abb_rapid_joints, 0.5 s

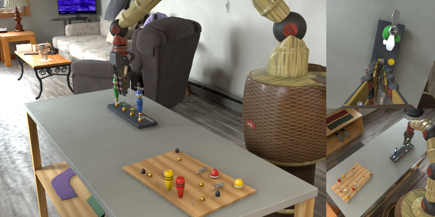R joints 37 41 22 67 0 51 34, 603 -425 117, -1 1 -100, -94 -33 1, 9. Torso joints 287. Base. Camera 1149 1339 628, -37 -88 -31, -92 39 -3
MoveAbsJ [36.7,41.3,21.7,66.8,0.0,50.5,33.8], vmax, fine, tool0;
g_MoveTo 8.5;
Set_torso [287.5];
Set_base [0.0,0.0,0.0];

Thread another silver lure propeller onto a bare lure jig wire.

MoveAbsJ [36.7,44.2,23.3,66.1,0.3,46.1,33.6], vmax, fine, tool0;
g_MoveTo 20.7;
